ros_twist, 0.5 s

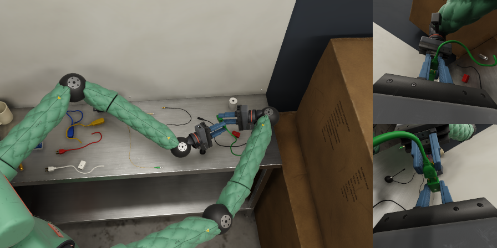R 943 -276 206, -43 87 -24, 15 33 93, 24. L 897 -307 225, 87 -49 4, -16 -35 -92, 20. Camera 71 -615 1624, 46 27 -85, 53 -85 2

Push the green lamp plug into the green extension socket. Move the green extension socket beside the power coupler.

right_twist: {linear: {x: 0.000, y: 0.000, z: 0.000}, angular: {x: 0.00, y: 0.00, z: 0.00}}
right_gripper: {position: 0.000}
left_twist: {linear: {x: 0.014, y: 0.015, z: -0.008}, angular: {x: 0.00, y: 0.00, z: 0.00}}
left_gripper: {position: 0.000}
